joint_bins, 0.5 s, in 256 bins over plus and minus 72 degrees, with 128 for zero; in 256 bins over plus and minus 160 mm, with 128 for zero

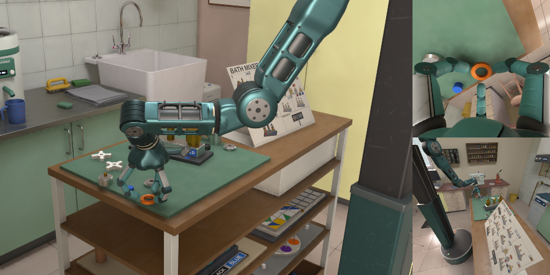R joints -51 22 68 -38 -105 -73, 381 264 20, 0 0 -100, -46 89 0, 48, tips 0 -32 137, 28 16 136, -28 16 137. Torso joints 833. Base. Camera -417 900 568, 65 -68 -35, -71 -70 4

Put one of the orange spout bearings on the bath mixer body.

128 129 124 128 131 130 77 128 128 128 128 129 129 127 128 129 128 128 128 128
